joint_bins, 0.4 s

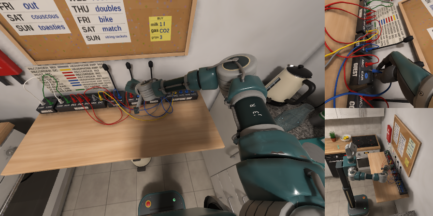R joints 92 19 -116 90 19 -34 52, 658 87 1031, 59 -8 -81, 43 87 23, 0, tips 15 37 125, 16 59 126, 7 44 66, -10 42 59, -22 41 53. Torso joints 812. Base. Head -7 52. Camera 130 -11 1526, 61 -7 -79, -12 -99 0

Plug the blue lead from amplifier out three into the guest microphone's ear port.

143 111 103 115 138 140 95 0 128 128 128 128 128 128 128 128 128 128 128 128 128 128 128 128 128 128 128 128 128
